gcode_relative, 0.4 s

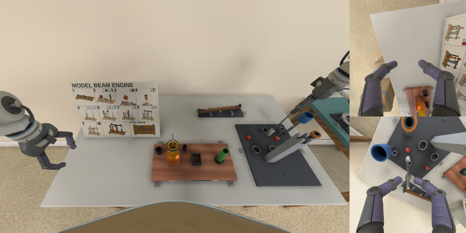R 443 -494 994, 9 7 -99, -59 81 0, 25, tips 0 -21 146, 0 21 146. L 268 373 952, 0 0 -100, 100 -8 0, 47, tips 0 32 146, 0 -31 147. Base. Head 0 52. Camera 95 0 1386, 62 0 -79, 0 -100 0

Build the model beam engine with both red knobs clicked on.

T1 G91 G1 X-0.4 Y0.5 Z-10.7 A0.0 B0.0 C0.0 S25.5
